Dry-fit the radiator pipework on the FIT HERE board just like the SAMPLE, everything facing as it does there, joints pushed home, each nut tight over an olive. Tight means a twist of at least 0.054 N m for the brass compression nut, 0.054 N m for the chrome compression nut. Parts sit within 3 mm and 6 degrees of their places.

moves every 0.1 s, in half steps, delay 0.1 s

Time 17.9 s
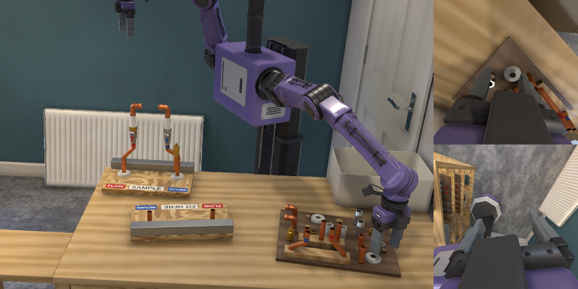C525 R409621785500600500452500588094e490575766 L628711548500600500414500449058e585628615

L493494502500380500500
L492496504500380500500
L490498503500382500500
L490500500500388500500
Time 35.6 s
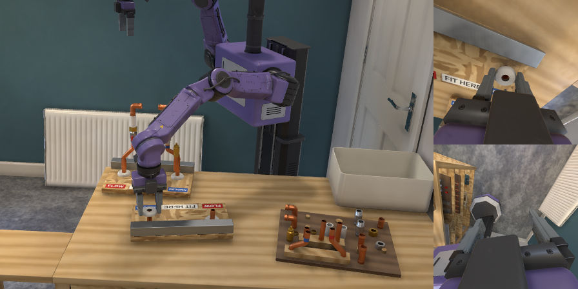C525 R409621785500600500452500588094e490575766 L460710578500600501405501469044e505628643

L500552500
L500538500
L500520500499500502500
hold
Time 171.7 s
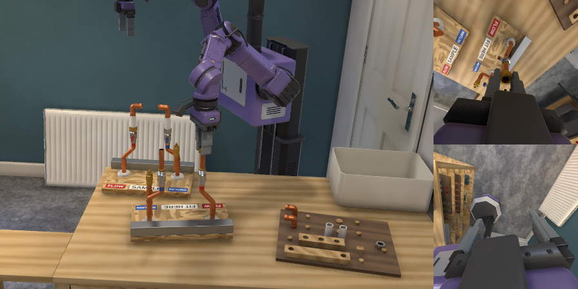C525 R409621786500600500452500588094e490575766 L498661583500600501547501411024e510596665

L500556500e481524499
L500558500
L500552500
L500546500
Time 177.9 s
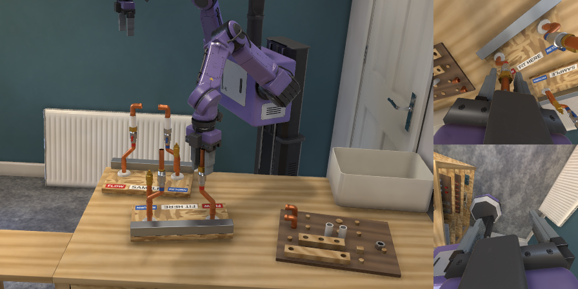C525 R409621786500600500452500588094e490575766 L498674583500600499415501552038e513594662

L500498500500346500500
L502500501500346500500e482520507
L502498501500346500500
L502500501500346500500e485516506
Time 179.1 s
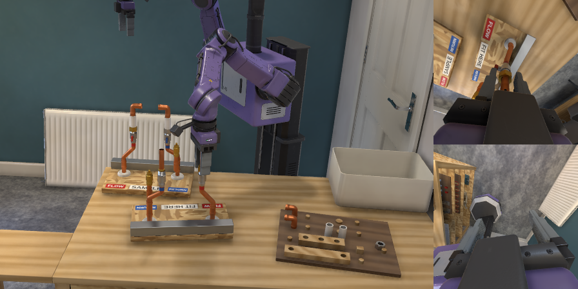C525 R409621786500600500452500588094e490575766 L498674583500600501542501409038e507601664

hold
hold
hold
L500500500498502499462
hold
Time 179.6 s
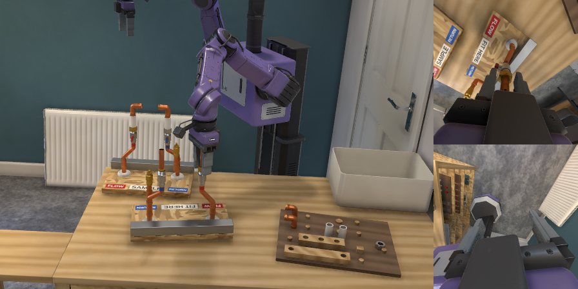C525 R409621786500600500452500588094e490575766 L498674583500600501550501414038e507601664

hold
L501500498500500500500
L501500498500508500500
L500500500500546500500e498502499
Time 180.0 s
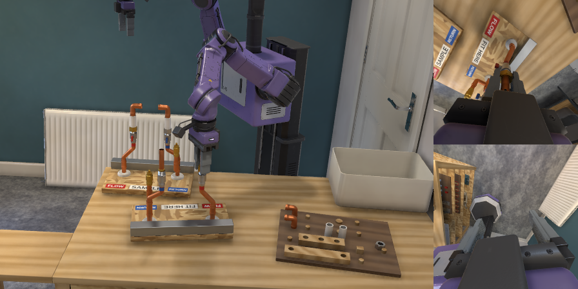C525 R409621786500600500452500588094e490575766 L498674583500600501550500413024e507601664

L500500500500592500500
L500500500500628500500e503496500
L501500498500644500500
L501500498500648500500e507492498
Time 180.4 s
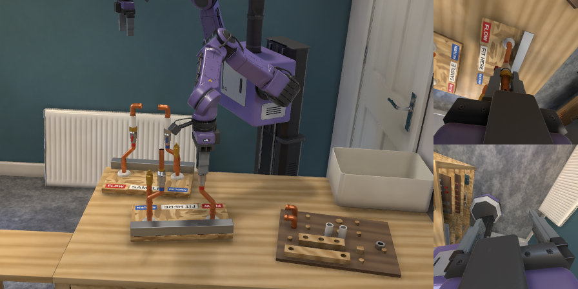C525 R409621786500600500452500588094e490575766 L498674583500600501513501401024e507600664

L501500498500650500500
L501500498500650500500
L501500498500644500500e510488497
L501500498500618500500
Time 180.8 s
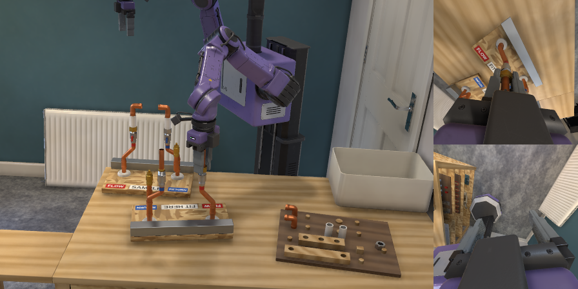C525 R409621786500600500452500588094e490575766 L498674583501600500434501425024e509598664

L501500498500588500500
L501500498500564500500
L501500498500552500500
L501500498500550500500
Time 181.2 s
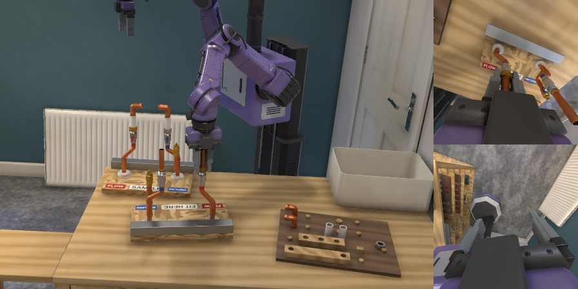C525 R409621786500600500452500588094e490575766 L498674583501600500404501473024e510597663

L501500498500554500500e502498501
L500500497500580500500
L500500497500610500500
L500500497497636500500e515486496
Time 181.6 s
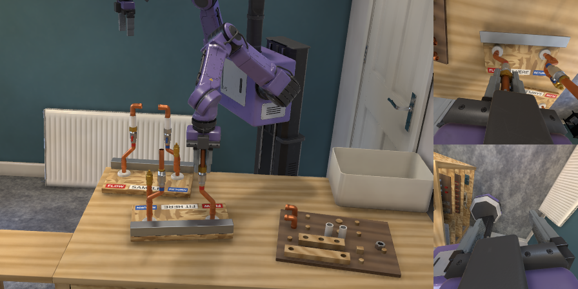C525 R409621786500600500452500588094e490575766 L498674583500600500400500505024e511596663

L500500497499646502500
L500500497499648502500
L500500497499648502500e522482491
L498500499499650502500
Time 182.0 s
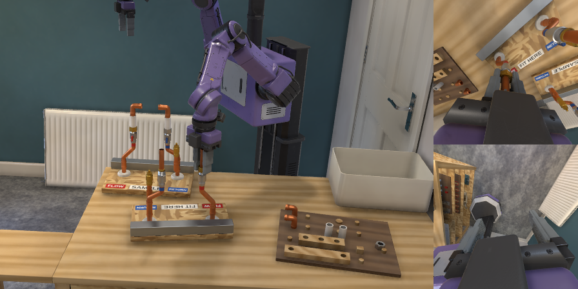C525 R409621786500600500452500588094e490575766 L498675583500600500433500574024e514593661

L498500499497650500500
L498500499497650500500e530480487
L498500499499650502500
L498500499500650500500e533482482
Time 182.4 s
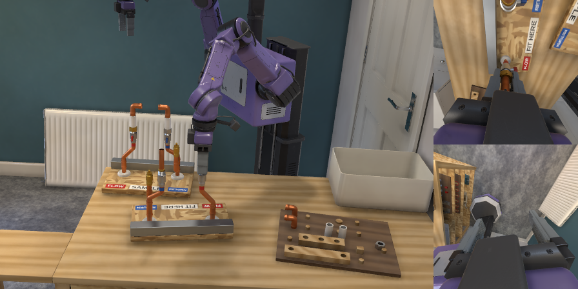C525 R409621786500600500452500588094e490575766 L498675583500600500511500599024e519590659

L498500499500650500500
L500500500500648500500e535482479
L500500500499648502500
L500500500499648502500e542484477
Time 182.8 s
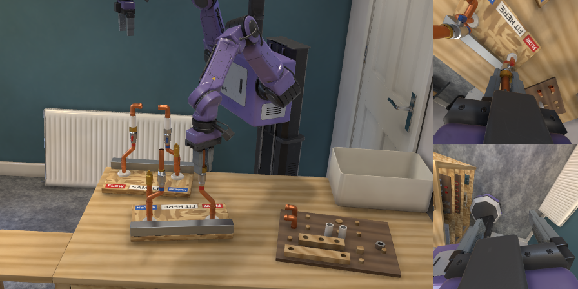C525 R409621786500600500452500588094e490575766 L498675583500600500587500549024e526586655

L500500500500642500500
L500500500500604500500
hold
hold
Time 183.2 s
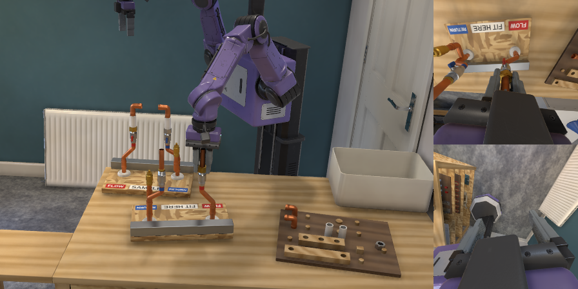C525 R409621786500600500452500588094e490576766 L498675583500600500598500482024e531585652

hold
hold
L500500500500500500514
hold
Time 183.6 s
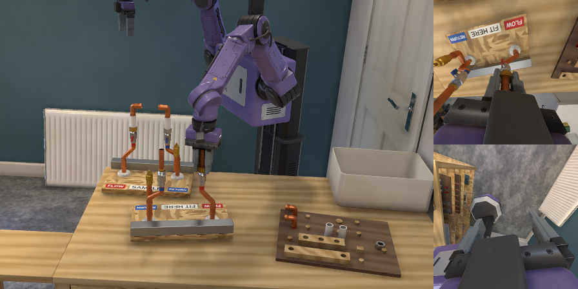C525 R409621786500600500452500588094e490576766 L498675583500600500597500474024e532585652

hold
hold
L500500500500492500500
L500500500500452500500
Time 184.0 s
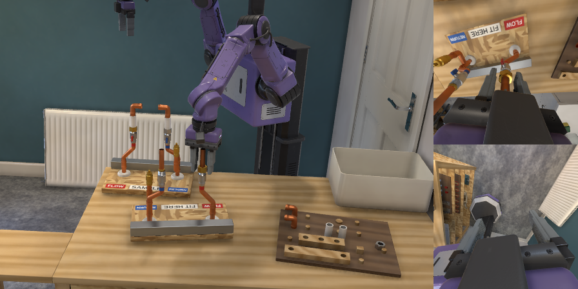C525 R409621786500600500452500588094e490576766 L498675583500600500597500474038e532585652

L500500500500404500500e466508519
L500500500500368500500
L500498500500352500500e450516530
L500500500500348500500
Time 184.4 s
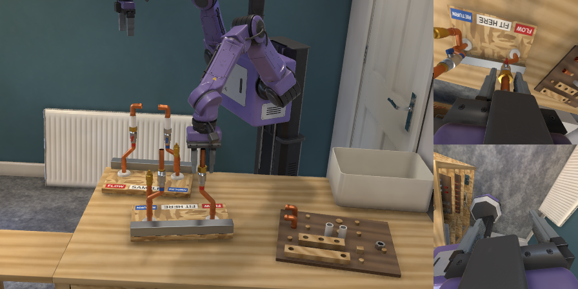C525 R409621786500600500452500588094e490575766 L498675583500600500597500525038e528585654

L500500500500346500500
L500500500500346500500e461522523
L500500500500346500500
L500498500500346500500
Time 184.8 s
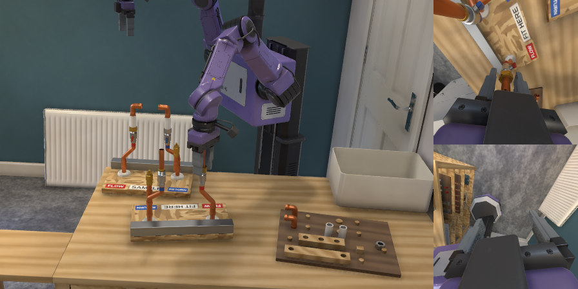C525 R409621786500600500452500588094e490575766 L498675583500600500544500590038e521588658

L500500500500346500500e467522518
L500500500500346500500
L500500500500346500500
L500500500500346500500e473522513
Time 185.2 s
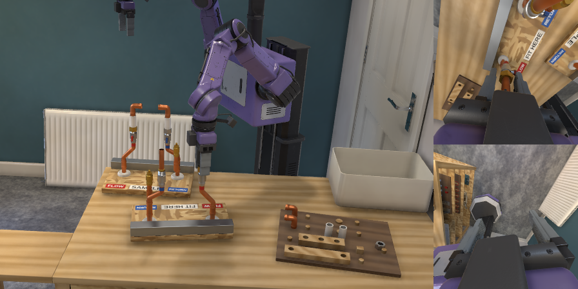C525 R409621786500600500452500588094e490575766 L498675583500600499449501586038e515593661

L500500500500346500500
L503500500500346500500
L500500500500346500500e480518507
L502500501500346500500
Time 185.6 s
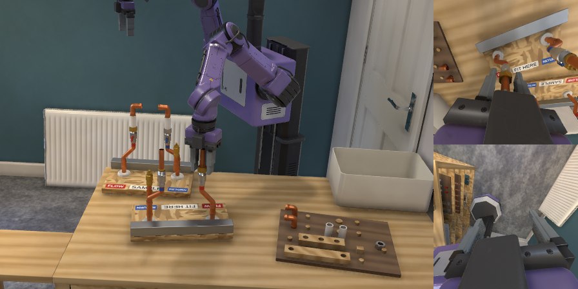C525 R409621786500600500452500588094e490575766 L498675583500600499404501527038e512595663

L500500500500346500500e481520506
L500500500500346500500
L500500500500346500500e486518505
L500500500500346500500
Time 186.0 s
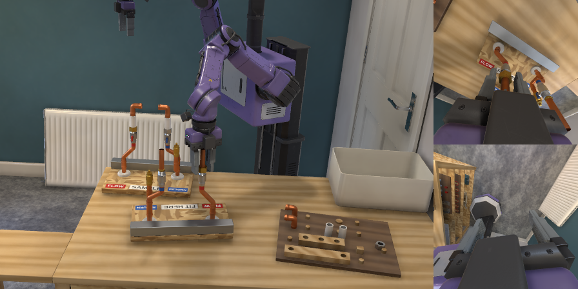C525 R409621786500600500452500588094e490575766 L498675583501600500417501444038e509598664

L500500500500346500500e488514503
L500500500500346500500
L500500500500354500500e489512504
L500500500500394500500
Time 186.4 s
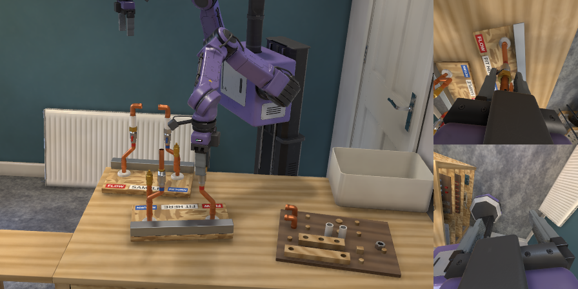C525 R409621786500600500452500588094e490575766 L498675583500600501490501401038e507600664

hold
hold
hold
hold
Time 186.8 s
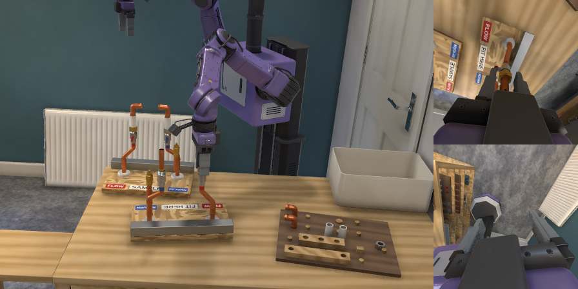C525 R409621786500600500452500588094e490575766 L498675583500600501525501403038e507601664

hold
L502500501500500500462
hold
hold
L500500500
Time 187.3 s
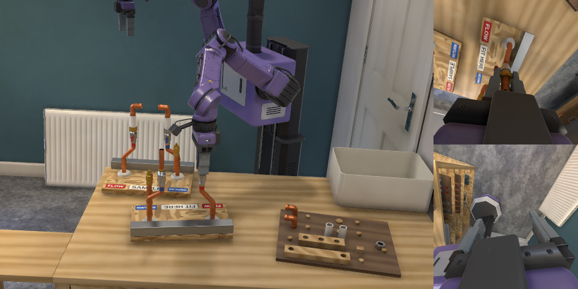C525 R409621786500600500452500588094e490575766 L498675583500600501525501403024e507601664

L500500500500526500500
L500500500500572500500
L500500500500618500500e506492499
L500500500500644500500
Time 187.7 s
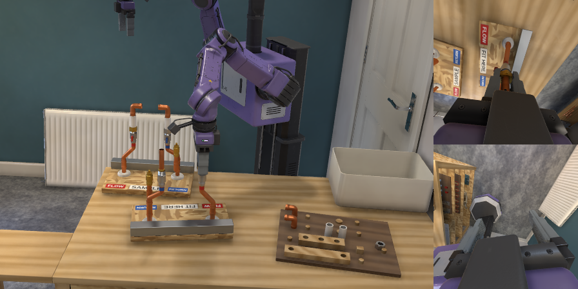C525 R409621786500600500452500588094e490575766 L498675583500600501495501400024e507600664

L500500500500634500500e506494499
L500500500500606500500
L500500500500576500500
L501500498500560500500
